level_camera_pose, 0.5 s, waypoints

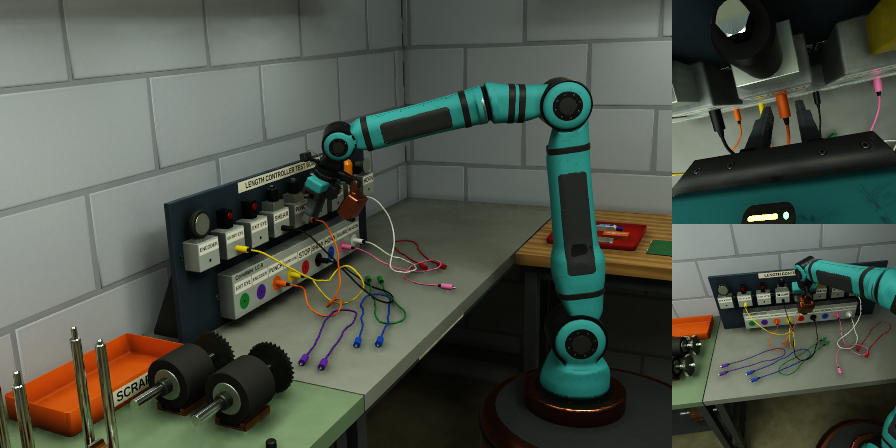R -90 468 1927, -38 90 21, 49 0 87, 32. Camera 668, -1 25 97, 100 5 0
R478617732462590521549500587032

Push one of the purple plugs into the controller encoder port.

R483611716479590539588500547032
